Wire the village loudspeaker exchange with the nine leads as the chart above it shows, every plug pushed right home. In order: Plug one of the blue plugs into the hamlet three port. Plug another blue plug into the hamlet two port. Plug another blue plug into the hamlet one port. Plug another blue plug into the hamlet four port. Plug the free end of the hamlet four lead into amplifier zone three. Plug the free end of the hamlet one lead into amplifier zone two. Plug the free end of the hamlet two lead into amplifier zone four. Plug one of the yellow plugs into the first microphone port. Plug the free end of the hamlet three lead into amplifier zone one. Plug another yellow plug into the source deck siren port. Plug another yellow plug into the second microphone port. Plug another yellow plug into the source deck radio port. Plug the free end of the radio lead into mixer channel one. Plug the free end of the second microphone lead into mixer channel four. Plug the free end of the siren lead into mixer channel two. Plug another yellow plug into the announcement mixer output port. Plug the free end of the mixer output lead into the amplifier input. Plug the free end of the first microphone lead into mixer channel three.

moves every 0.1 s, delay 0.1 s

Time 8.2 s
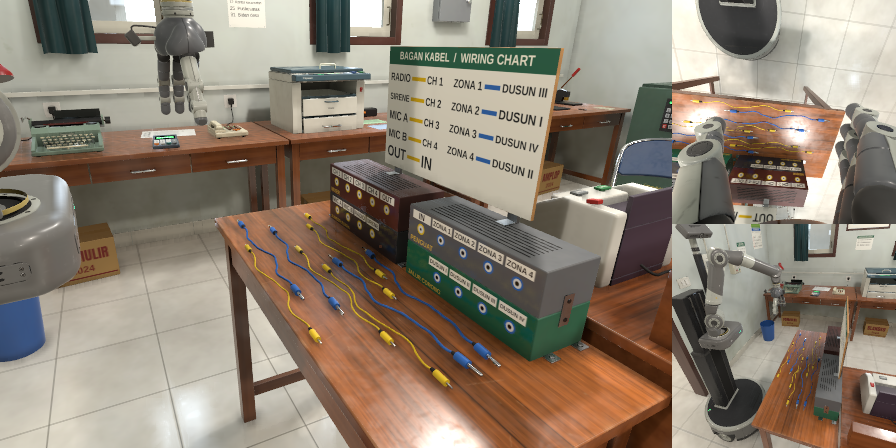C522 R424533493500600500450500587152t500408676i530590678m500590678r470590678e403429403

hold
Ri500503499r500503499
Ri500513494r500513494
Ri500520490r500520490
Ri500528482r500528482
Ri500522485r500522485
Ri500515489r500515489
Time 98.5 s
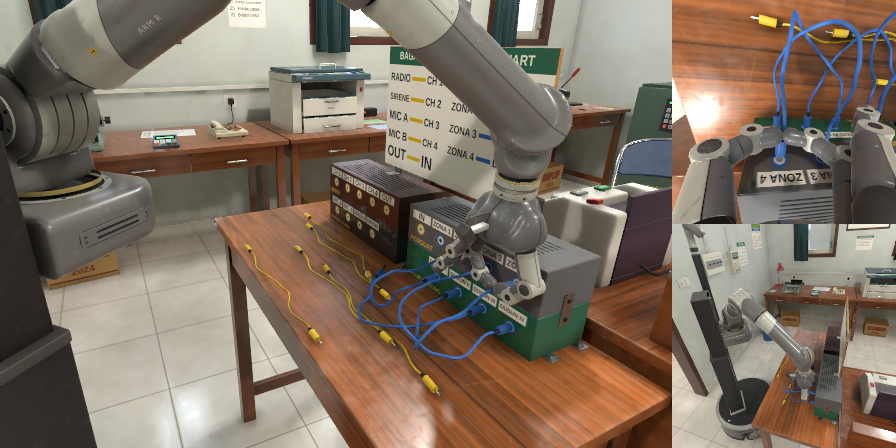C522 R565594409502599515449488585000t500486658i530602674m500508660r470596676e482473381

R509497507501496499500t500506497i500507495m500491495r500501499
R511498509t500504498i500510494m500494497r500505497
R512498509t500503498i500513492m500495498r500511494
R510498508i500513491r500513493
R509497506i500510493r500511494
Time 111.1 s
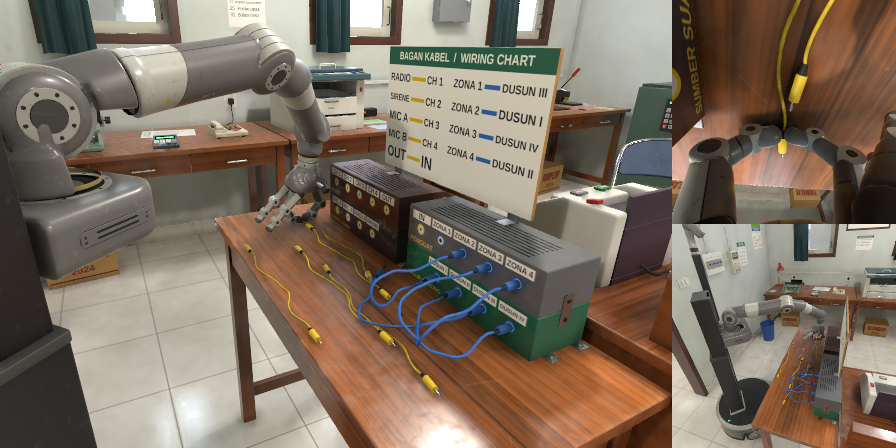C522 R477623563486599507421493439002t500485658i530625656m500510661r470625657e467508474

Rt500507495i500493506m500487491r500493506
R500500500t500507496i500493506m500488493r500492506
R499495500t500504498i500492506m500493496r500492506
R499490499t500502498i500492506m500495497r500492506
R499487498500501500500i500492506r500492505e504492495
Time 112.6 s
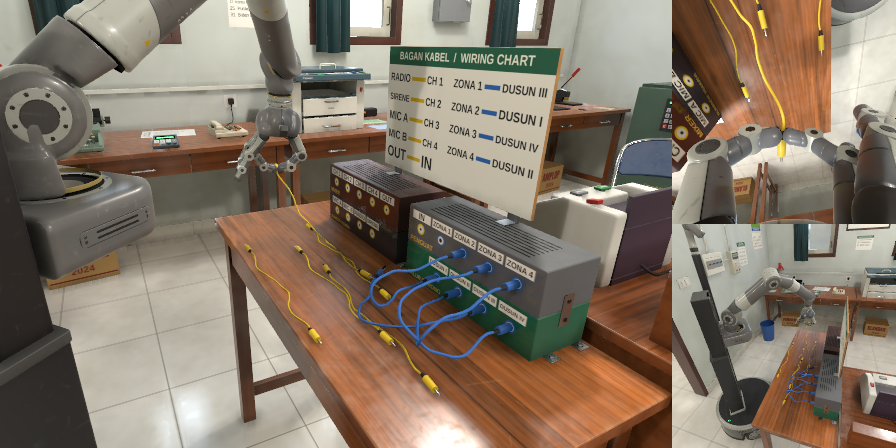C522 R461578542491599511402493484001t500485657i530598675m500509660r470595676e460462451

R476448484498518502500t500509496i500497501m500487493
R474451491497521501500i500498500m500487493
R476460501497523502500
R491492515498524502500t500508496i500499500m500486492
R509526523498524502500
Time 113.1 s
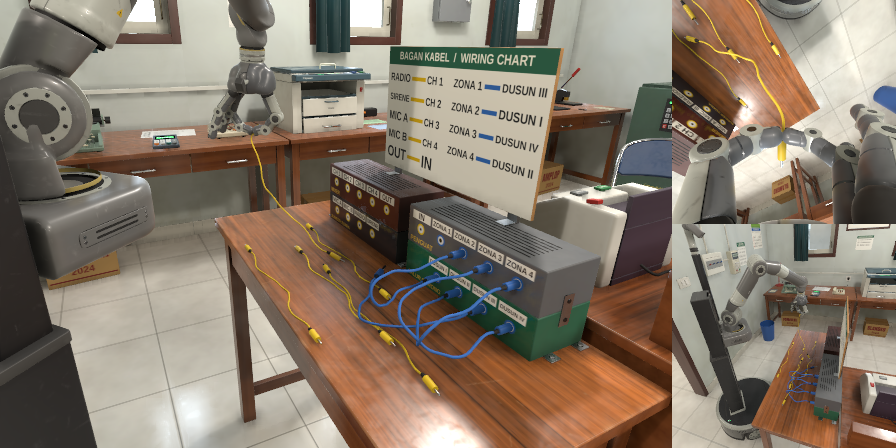C522 R449554539493599511405491529000t500486657i530595676m500508660r470595676e444444443

R522546523498522502500
R527550518499519502500
R529550512500518501500e520532523
R531551510500518501500
R532551508500518501500
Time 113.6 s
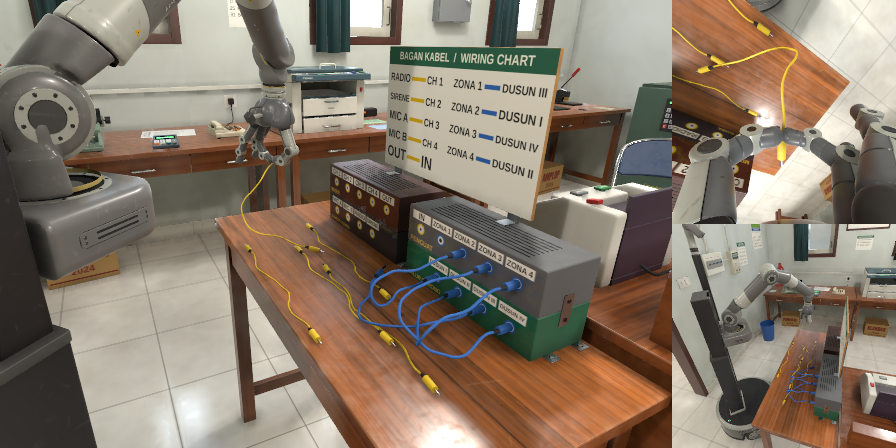C522 R462578547494599510421489560000t500486658i530595676m500507660r470595676e451457455

R533551507500517500500
R533550507501517500500
R534549507501517500500
R533544508501515500500
R530538510501512500500
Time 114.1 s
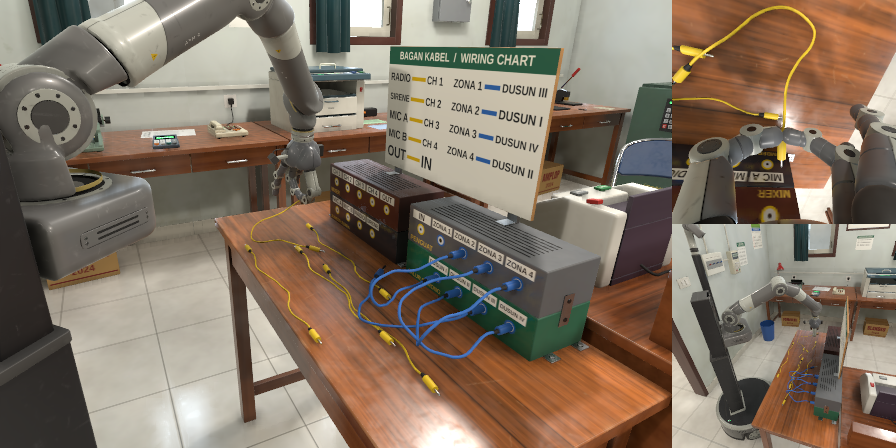C522 R482607551495599511447488584000t500486658i530595676m500507660r470595676e461481467

R523527509501508500500
R516517506501504500500
R509508503
R503504502m500488493r500499500
Rt500505498i500499501m500492496
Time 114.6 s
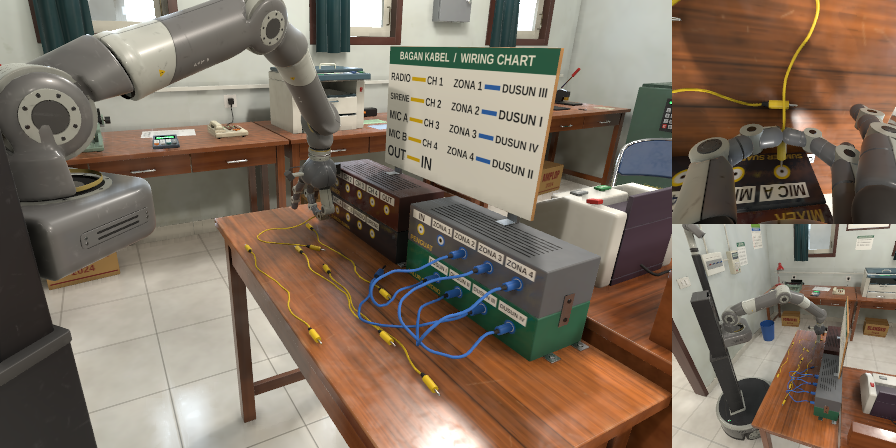C522 R489616554496599512454488588000t500486658i530595676m500507660r470595676e464491470

R500501500t500504498m500493496
hold
Rm500493496
R500499500500501500500i500501499r500501500
hold
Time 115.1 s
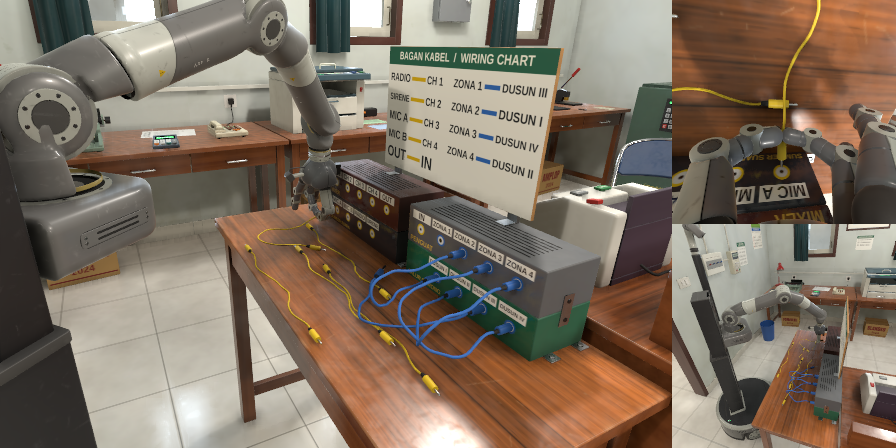C522 R490616554496599512455488588000t500486658i530594677m500508660r470594676e464491470

hold
hold
R504503503
R508505506499500501500
R508504505
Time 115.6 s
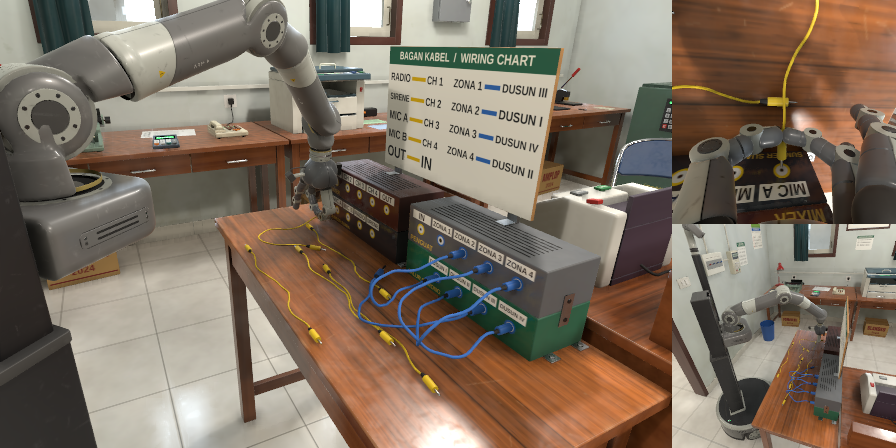C522 R491617556495599511455488588000t500486658i530595676m500508660r470595676e464494471

R505500503
R503498501
R503498502
R503497502501499499500
R503495501501498498500t500505498m500492496
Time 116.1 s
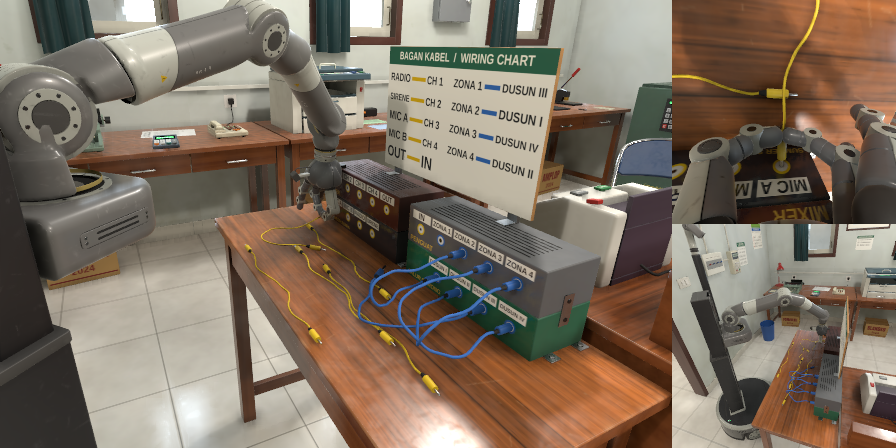C522 R493617557495599511455488588000t500486658i530595676m500508660r470595676e464496472

R504492502501496498500t500506497m500491495
R504492503502494497500t500507496m500489493
R506494503503494495500t500508495m500488492
R507496503503496494500t500509494m500486491
R507496504502498496500t500510494m500485491
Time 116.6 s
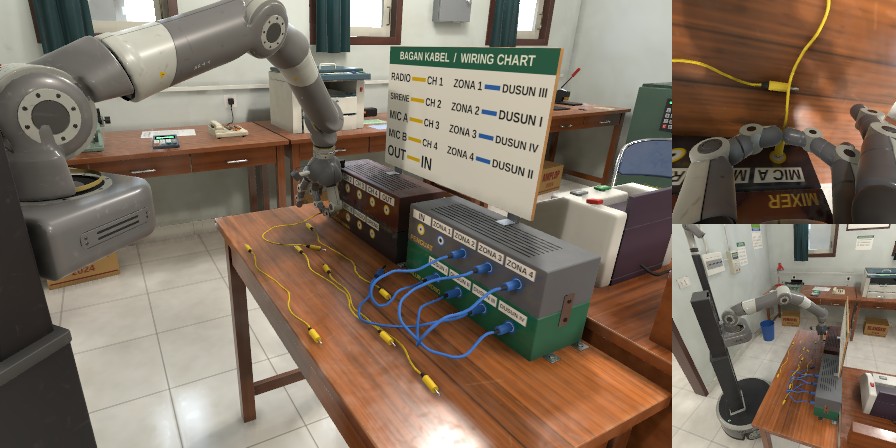C522 R494615557500599514447488584000t500486659i530595676m500508660r470595676e464492471

R509496504
R511497505
R511497505t500511493
R508497504
R508497503
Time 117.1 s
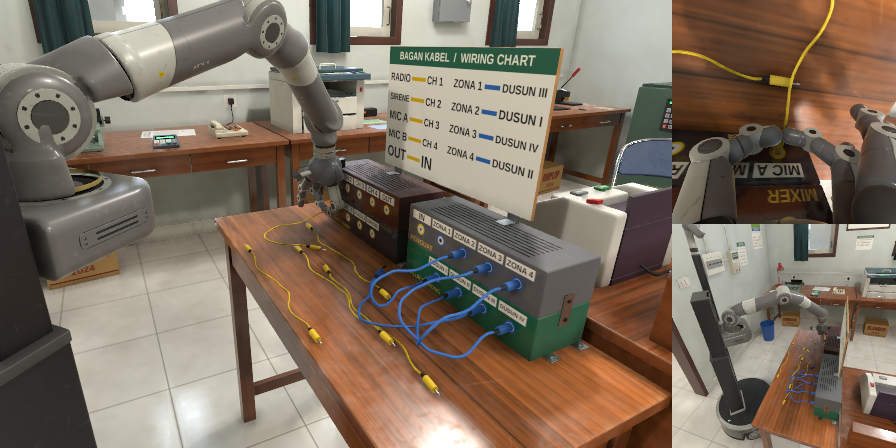C522 R495614558501599515446488583000t500485659i530595676m500507660r470595676e464492471

R504498502
R501498500
hold
R501499500
hold
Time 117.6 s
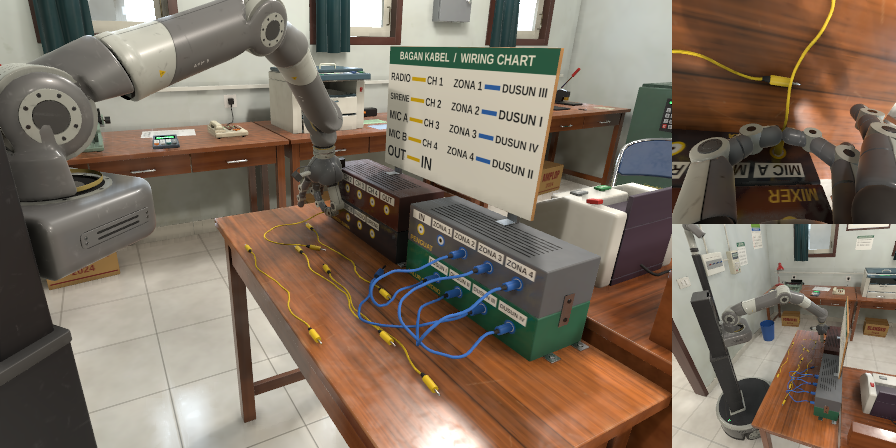C522 R495614558502599515446488583000t500485659i530595676m500508660r470595676e464491471

hold
Rt500509494i500503499m500487492r500502499
Rt500503497i500513494m500497496r500514492
Rt500495499i500522488m500508499r500517491
Rt500492500i500517489m500512500r500522487
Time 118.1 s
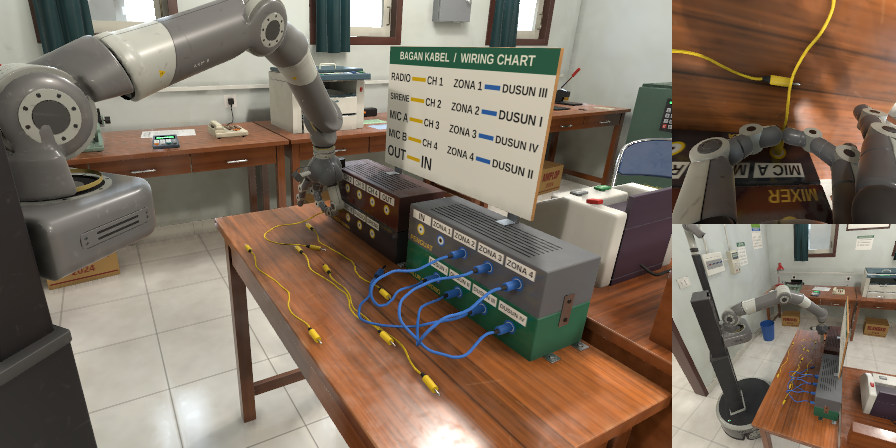C522 R495614558502599515446488583000t500485659i530606671m500508659r470605671e464491471

Rt500491500i500514490m500514501r500519487
Rt500492500m500508501
Rt500497499i500507494m500503500r500507494
Rt500500499i500506495r500503497
R498496498r500503497
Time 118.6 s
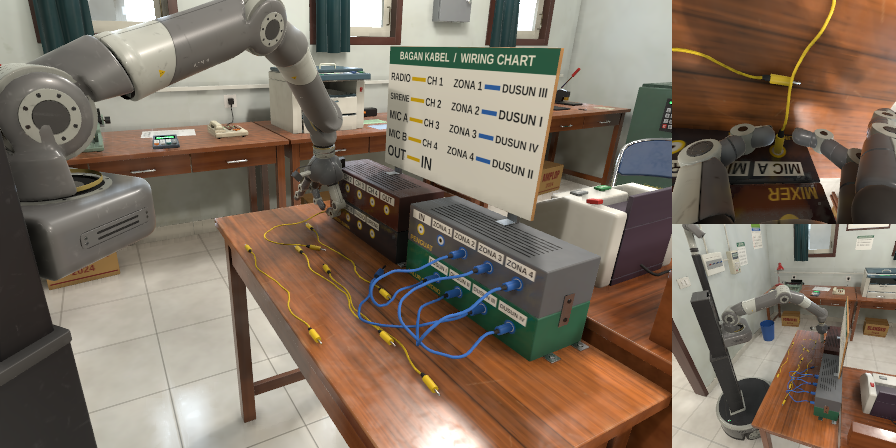C522 R496614558502599516446488583021t500476658i530617663m500520660r470623659e463491471

R494490496500499500500i500505496
R491483488500498500500t500501500i500505496r500503497
R490478475500496500500i500505496
R497480462500493500500
R509487453499492499500r500504496
